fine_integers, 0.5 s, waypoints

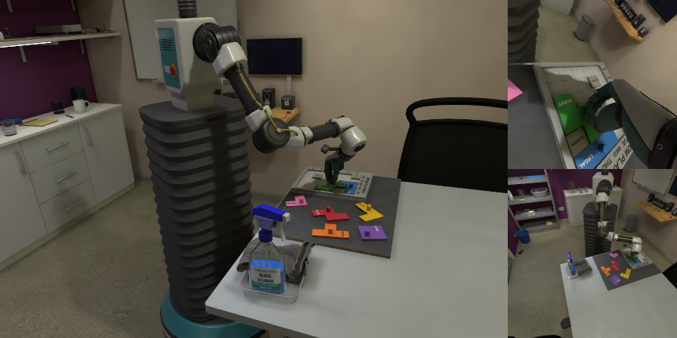R 374 -332 53, -2 3 -100, 30 95 2, 7, tips 15 36 124, 24 58 126, 6 57 125, -10 43 56, -22 41 51. Base. Camera -603 -1260 664, 51 77 -38, 82 -57 -5
37377,-33182,5266,-4758,-30799,-342,660,1539,3589,12395,2390,5809,12557,630,5688,12521,-995,4303,5557,-2176,4142,5103,0,0,0

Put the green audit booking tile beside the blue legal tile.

37388,-33407,4554,-4614,-30819,-358,0,1626,4522,12161,2276,5307,12404,606,5313,12339,-1008,4332,5533,-2136,4141,5105,2,1,1
